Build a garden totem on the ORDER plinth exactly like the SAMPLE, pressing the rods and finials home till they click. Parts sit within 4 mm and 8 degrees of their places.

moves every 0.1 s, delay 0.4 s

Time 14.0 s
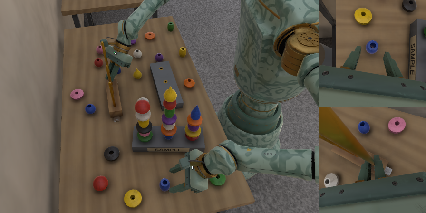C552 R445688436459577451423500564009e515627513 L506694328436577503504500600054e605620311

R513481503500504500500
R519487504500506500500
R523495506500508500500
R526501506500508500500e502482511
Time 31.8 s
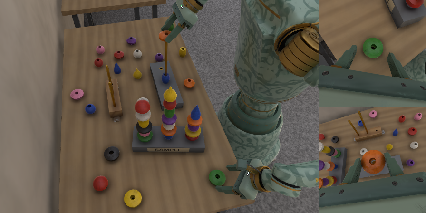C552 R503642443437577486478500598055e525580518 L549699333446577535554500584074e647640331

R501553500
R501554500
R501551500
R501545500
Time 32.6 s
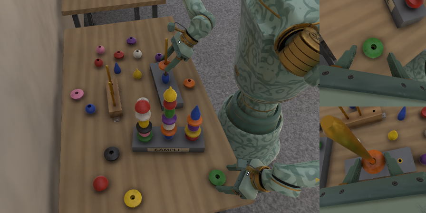C552 R502680443437577486478500598055e516605510 L549699333446577535554500584074e647640330

R500502500
R500500500500500500500
hold
R501498501
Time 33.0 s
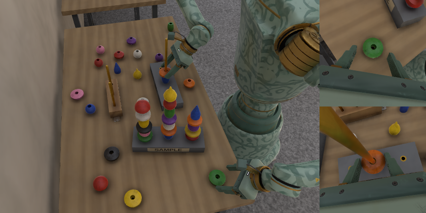C552 R502685443438577486478500598055e515609510 L549699333446577535554500584074e647640331

R505493503500499500500
R510487507500497500500
R513485517500496500500
R512488527500495501495
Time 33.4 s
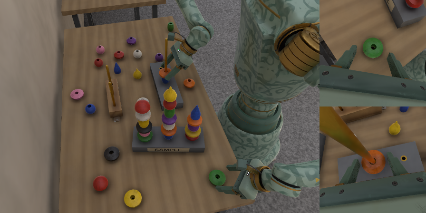C552 R502686443437577486479500598065e515610509 L549699333446577535554500584074e647640331

R500494536500495501500
R488500541500496500500
R475504543
R467507543501498500500e519503553
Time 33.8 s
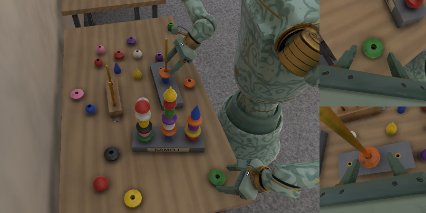C552 R507681448438577484474500597064e516606514 L549699333446577535554500584074e647640331

R464512542e520505547
R466517542
R469520542500500500500e522520540
R470519542500499500500e523519536
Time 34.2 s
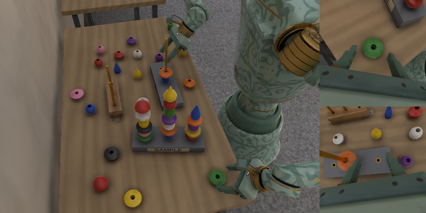C552 R498681467439577480469500595060e522607540 L549699333446577535554500584074e647640331

R471517540e521516529
R472514536500498500500e518514522
R478512525
R485510515
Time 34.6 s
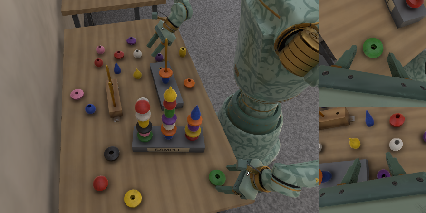C552 R486688482440577479468500595060e529611553 L549699333446577535554500584074e647640330

R493505506
R498502502
hold
hold
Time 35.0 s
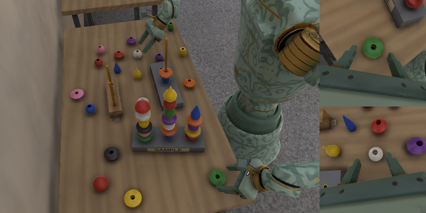C552 R476694495440577478466500594060e536617563 L549699333446577535554500584074e647640331

R495505497
R490512495
R489518494
R490519495
